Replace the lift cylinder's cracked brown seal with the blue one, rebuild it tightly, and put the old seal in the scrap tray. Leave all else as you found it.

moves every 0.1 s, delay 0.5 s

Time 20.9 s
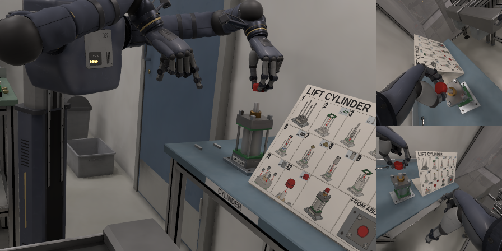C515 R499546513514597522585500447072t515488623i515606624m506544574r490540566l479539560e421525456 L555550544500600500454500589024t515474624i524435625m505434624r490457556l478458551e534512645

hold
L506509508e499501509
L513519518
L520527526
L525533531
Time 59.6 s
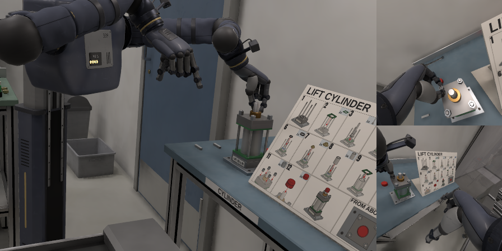C515 R499546512514597522585500447072t515488623i515606624m506544574r490540566l479539560e421525456 L558568553514598484423501436001t515465624i517442625m506455563r490458556l478458551e534516624

L501497501500525500500t500497499i500503499e502493524
L501496501500537500500t500501500i500499500
L501495501500545500500t499502500i500498500
L501497501499549501500t499503500i500497500e499504551
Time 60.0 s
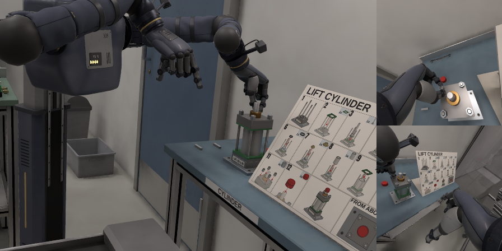C515 R499546513514597522585500447072t515488623i515606624m506544574r490540566l479539560e421525456 L558568554514598484426500433001t516465624i517442625m506455563r490457556l478458551e534516624

L501499500499550501500t500503500i500497500
L501500500499550500500
L501500499499548500500t500502500m500499503r500501502l500501501e495505529
L501501499499544500500i499499500m500500505r500502506l501502505
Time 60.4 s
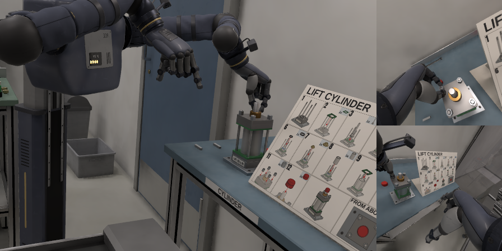C515 R499546513514597522585500447072t515488623i515606624m506544574r490540566l479539560e421525456 L558567554507598481405500469004t516466624i516440625m506455563r490457556l478458551e535515638

L501501499499541500500m500501508r500502504l500502504e498503509
L501502499499539501500t499500500m500501505r500503504l501501506
L501501498499538501500r500502504
Re500499500 L500503498499538500500m500500502l501501504e505527485
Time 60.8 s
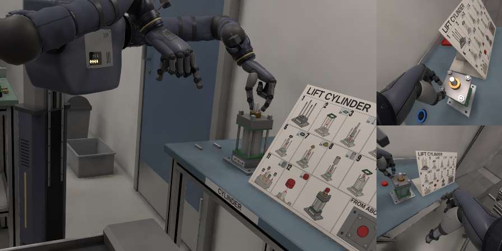C515 R499546513514597522585500447072t515488623i515606624m506544574r490540566l479539560e421525456 L558567554491598482409500542008t516470624i516437625m506455563r490457556l478458551e532518655

L500503499499527500500m500500502l500500502
L500502500500512500500m500500502r500500502l500500501
Lm500500502r500499501
Lr500499501
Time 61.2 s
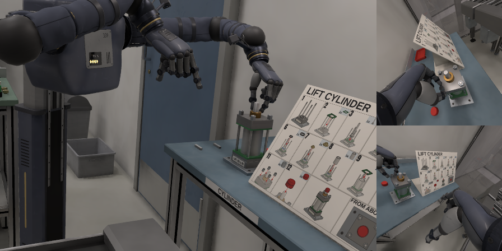C515 R499546513514597522585500447072t515488623i515606624m506544574r490540566l479539560e421525456 L558567554482598490449500586009t515470624i516436625m506456570r490460561l478460557e532521656

Lm500500502r500499501
hold
Lt500495500i500505500
hold
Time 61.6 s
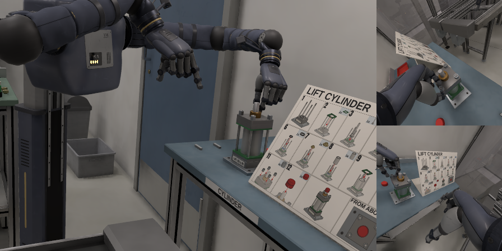C515 R499547513514597522585500447072t515488623i515606624m506544574r490540566l479539560e421525456 L558568553480598496479500598009t515470624i516436625m506456572r490461565l478461559e534527652

Lt500495500i500505500
Li501506500
Lt501495498i501506498m500500499
Lt501489496i502512495m500500497r500500497l500500498
